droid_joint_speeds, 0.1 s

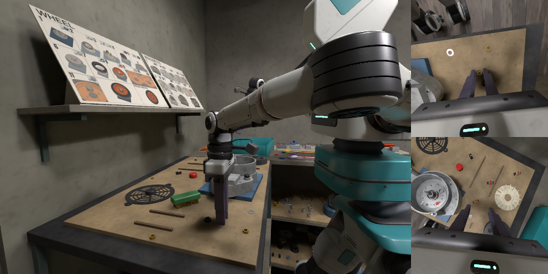R joints 125 75 -98 121 -82 91 -142, 428 -321 1063, 37 5 -93, 14 -99 0, 54. L joints 101 44 -108 101 -84 78 47, 467 210 875, 0 0 -100, 15 99 0, 23. Torso joints 327. Base. Camera 413 709 1153, 18 -98 -11, -98 -18 -3

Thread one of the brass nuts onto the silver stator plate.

[0.00, 0.00, 0.00, 0.00, 0.00, 0.00, 0.00, 0.58, 0.00, 0.00, 0.00, 0.00, 0.00, 0.00, 0.00, 1.00, 0.000, 0.000, 0.000, 0.00]
